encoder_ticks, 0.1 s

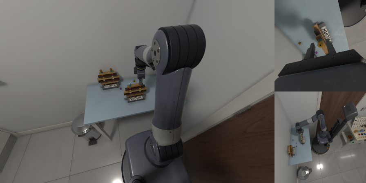R joints 1 27 89 0 64 -80, 489 -10 196, 0 0 -100, -98 21 0, 39. Torso joints 462. Base. Head -14 53. Camera 13 135 719, 59 -15 -79, -25 -97 0
2064,2358,3058,2049,2776,1142,39,462,0,0,2048,1886,2646

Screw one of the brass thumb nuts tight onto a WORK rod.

2063,2359,3058,2048,2776,837,39,462,0,0,2048,1886,2646
